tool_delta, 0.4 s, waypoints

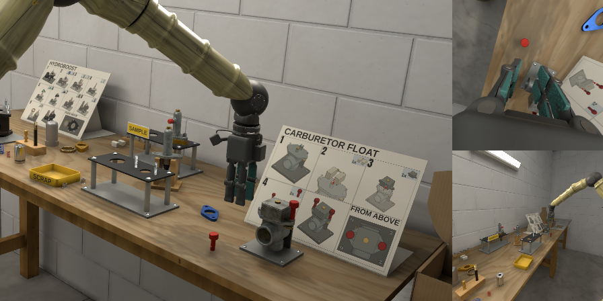R 74 439 1199, 0 100 1, 48 -1 88, 34. Base. Camera 595, 3 27 96, 100 -9 0

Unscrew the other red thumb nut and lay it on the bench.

R453523470500500601501 B500500500
